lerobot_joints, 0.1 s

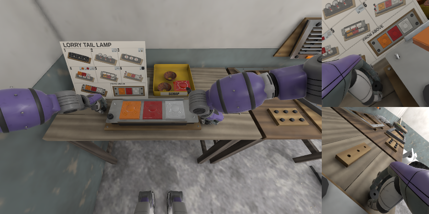R joints 99 36 -125 109 -119 92 -15, 389 -235 -1, 0 0 -100, 13 -99 0, 19, tips 15 29 124, 24 63 125, 6 62 125, -10 41 59. L joints 87 68 -109 104 32 -37 71, 466 316 -1, 0 -1 -100, -100 0 0, 19, tips 15 -30 124, 24 -65 125, 6 -63 125, -10 -41 58. Torso joints 510. Base. Head 0 54. Camera 110 0 515, 58 0 -81, 0 -100 0
{"right_j1.pos": 99.4, "right_j2.pos": 36.3, "right_j3.pos": -125.3, "right_j4.pos": 109.2, "right_j5.pos": -119.3, "right_j6.pos": 91.6, "right_j7.pos": -14.6, "right_grip.pos": 19, "right_thumb_x.pos": 15.2, "right_thumb_y.pos": 28.6, "right_thumb_z.pos": 124.1, "right_index_x.pos": 24.2, "right_index_y.pos": 62.7, "right_index_z.pos": 125.5, "right_middle_x.pos": 5.7, "right_middle_y.pos": 62.0, "right_middle_z.pos": 125.0, "right_ring_x.pos": -9.8, "right_ring_y.pos": 40.5, "right_ring_z.pos": 59.3, "left_j1.pos": 87.2, "left_j2.pos": 68.1, "left_j3.pos": -108.8, "left_j4.pos": 103.9, "left_j5.pos": 31.7, "left_j6.pos": -36.6, "left_j7.pos": 71.3, "left_grip.pos": 19, "left_thumb_x.pos": 14.7, "left_thumb_y.pos": -30.5, "left_thumb_z.pos": 124.1, "left_index_x.pos": 24.1, "left_index_y.pos": -65.2, "left_index_z.pos": 125.5, "left_middle_x.pos": 5.6, "left_middle_y.pos": -63.0, "left_middle_z.pos": 125.1, "left_ring_x.pos": -9.9, "left_ring_y.pos": -41.2, "left_ring_z.pos": 58.4, "t1.pos": 509.5, "forward.pos": 0.0, "left.pos": 0.0, "turn_left.pos": 0.0, "pan.pos": -0.1, "tilt.pos": 54.3}

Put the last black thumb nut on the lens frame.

{"right_j1.pos": 101.8, "right_j2.pos": 37.5, "right_j3.pos": -124.5, "right_j4.pos": 111.6, "right_j5.pos": -117.7, "right_j6.pos": 93.3, "right_j7.pos": -15.1, "right_grip.pos": 4, "right_thumb_x.pos": 16.3, "right_thumb_y.pos": 45.3, "right_thumb_z.pos": 119.0, "right_index_x.pos": 22.2, "right_index_y.pos": 52.7, "right_index_z.pos": 122.4, "right_middle_x.pos": 5.4, "right_middle_y.pos": 54.2, "right_middle_z.pos": 121.5, "right_ring_x.pos": -9.8, "right_ring_y.pos": 41.5, "right_ring_z.pos": 57.3, "left_j1.pos": 91.4, "left_j2.pos": 69.4, "left_j3.pos": -110.7, "left_j4.pos": 106.3, "left_j5.pos": 34.5, "left_j6.pos": -38.0, "left_j7.pos": 69.6, "left_grip.pos": 3, "left_thumb_x.pos": 16.0, "left_thumb_y.pos": -45.1, "left_thumb_z.pos": 119.9, "left_index_x.pos": 22.0, "left_index_y.pos": -55.6, "left_index_z.pos": 123.2, "left_middle_x.pos": 5.6, "left_middle_y.pos": -57.1, "left_middle_z.pos": 123.0, "left_ring_x.pos": -9.9, "left_ring_y.pos": -41.6, "left_ring_z.pos": 56.3, "t1.pos": 509.9, "forward.pos": 0.1, "left.pos": -0.1, "turn_left.pos": 0.0, "pan.pos": 0.0, "tilt.pos": 54.2}
